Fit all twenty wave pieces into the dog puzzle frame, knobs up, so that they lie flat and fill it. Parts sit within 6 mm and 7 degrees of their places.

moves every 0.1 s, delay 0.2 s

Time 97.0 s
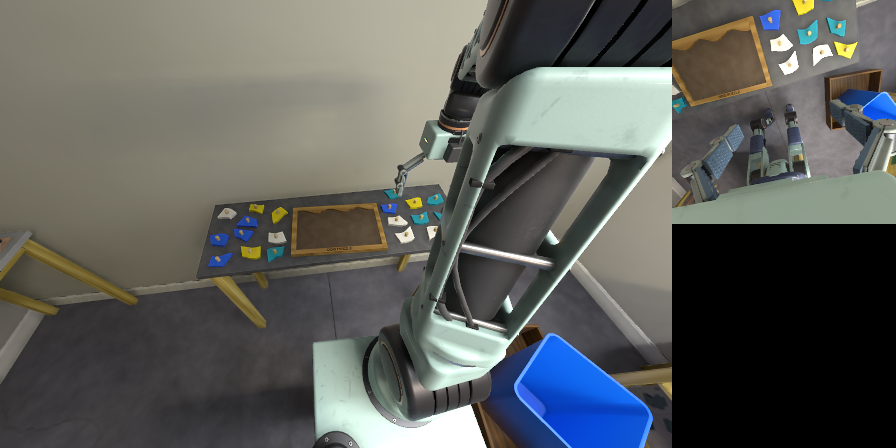C552 R557607359499600500600500509138e527504283

hold
B504502501
B515506502
B529511503
B541516505
B549520506
B554522506
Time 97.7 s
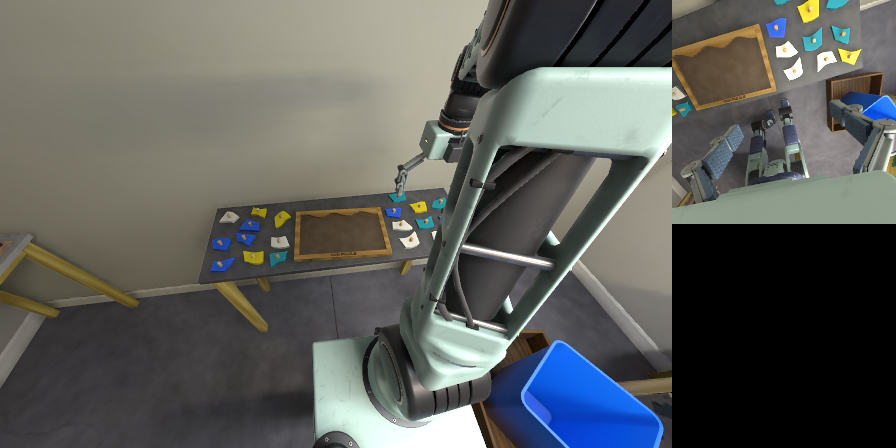C552 R557607359499600501600501509138e528504281

B552521506
B546518506
B537514505
B523509503
B510504501
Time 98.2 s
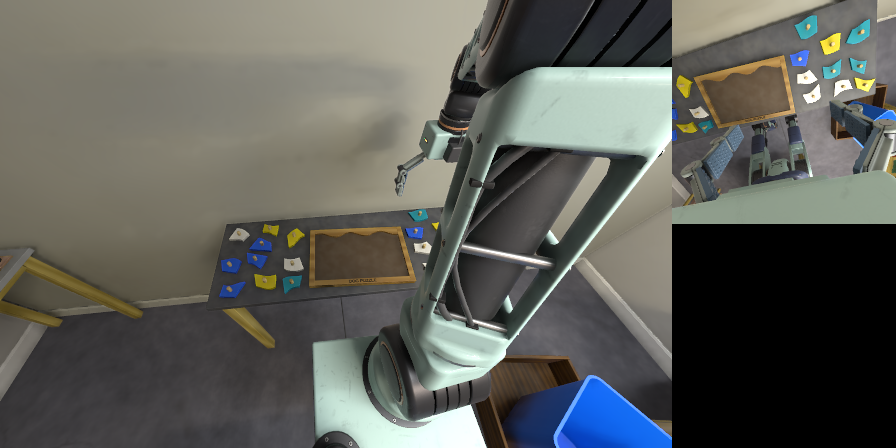C552 R557607359500600500600500509138e527504283

hold
hold
hold
hold
hold
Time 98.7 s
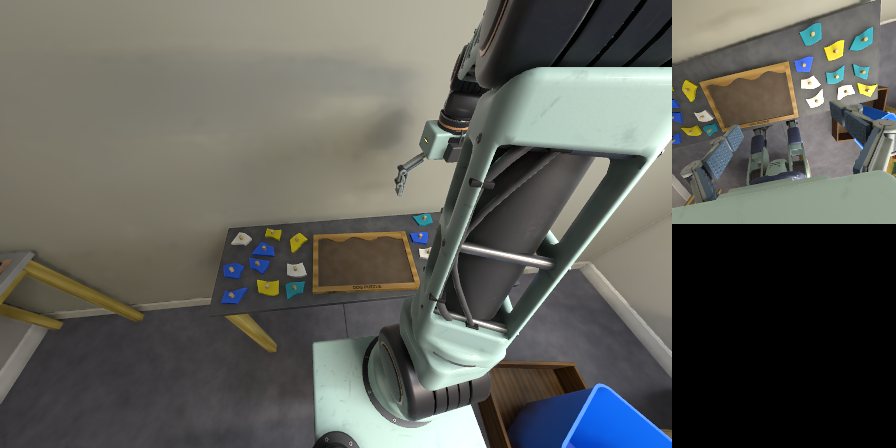C552 R557607359500600500600500509138e527504284

hold
R493500498500500500460
R484500495500500500460
R470500491500500500460
R458501488500500500460
R451502487500500500460
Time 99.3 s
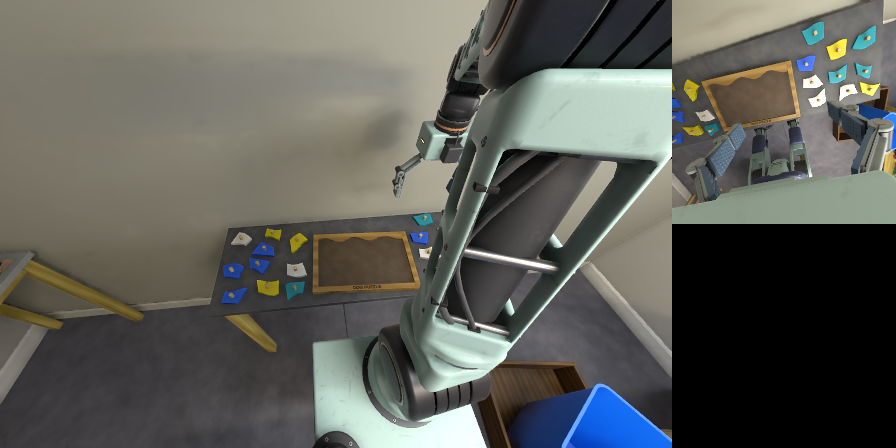C552 R554607358500600500600500509128e527503281

R449503485500500500460
R449505485500500500460
R449505486500500501460
R448506486500500501471
R450507486
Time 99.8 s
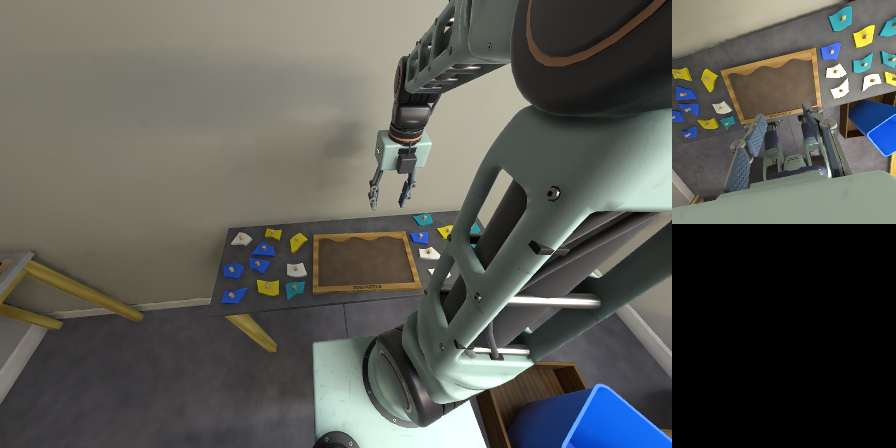C552 R528608351500600501600500508057e526501271

R449508485
R450509485
R450510485
R450511485
R450511486
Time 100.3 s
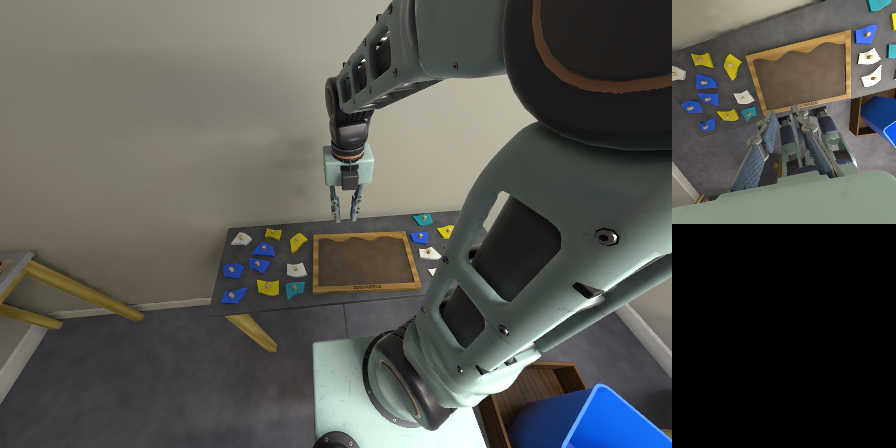C552 R500612343500600501600500508028e524501269

R450511486
R450512486
R450513486
R450515486
R450515486
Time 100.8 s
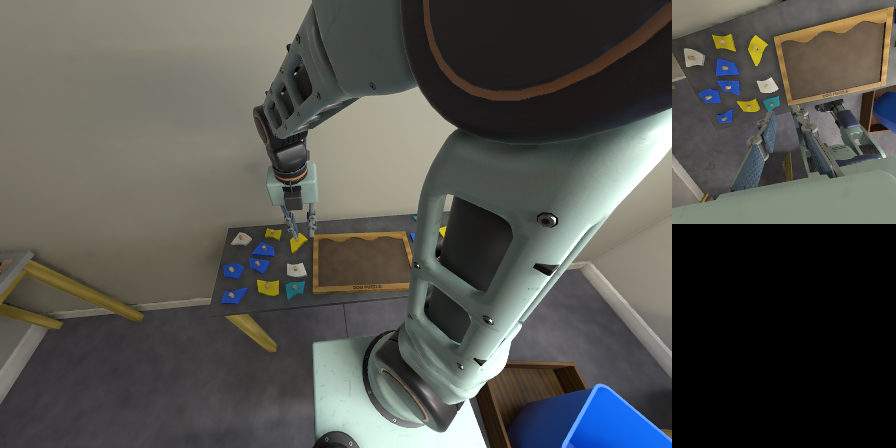C552 R473619335500600501600499508028e515503274

R451517486
R452518486e468512510
R453520486
R454523486
R455527487499500501500
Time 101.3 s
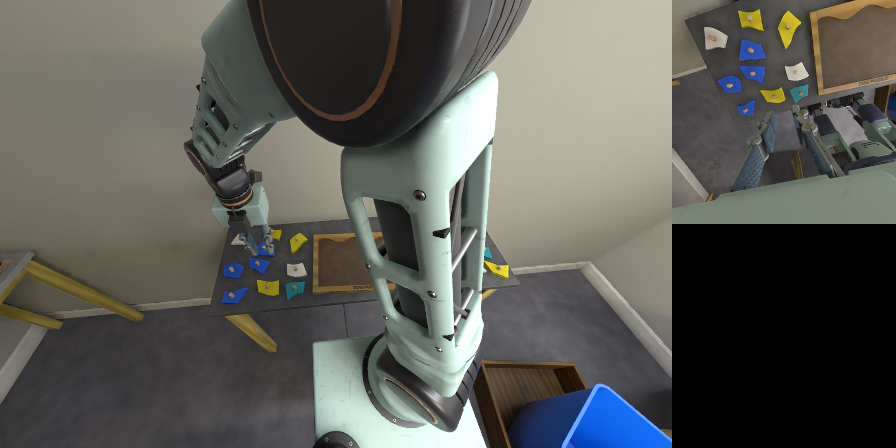C552 R446627328501600500600499508028e500508281

R458530488
R462535489
R467539490
R476541493
R484541496
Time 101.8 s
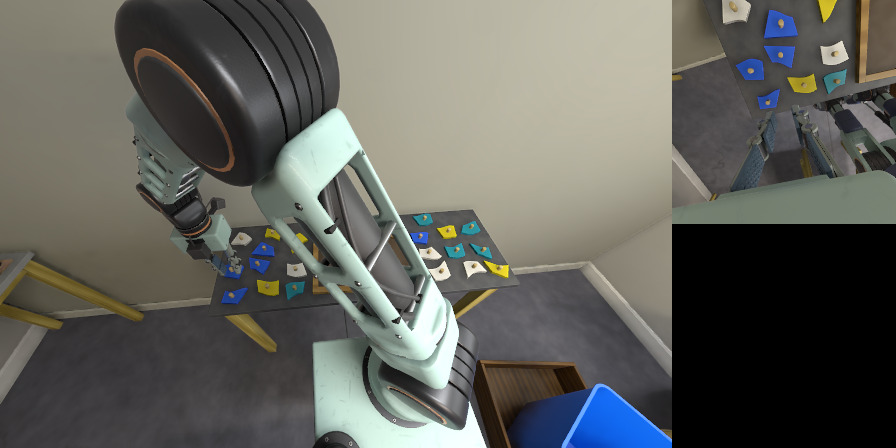C552 R424641322501600499600499508028e481518286

R492532498
R498522500
R501512500
R501507500
hold
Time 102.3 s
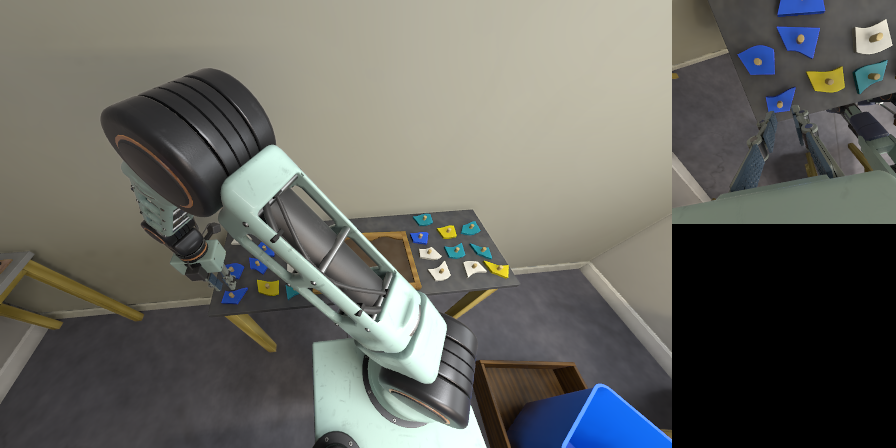C552 R414662319500600500600500508028e469530290

hold
hold
hold
hold
R499504500
R499508500
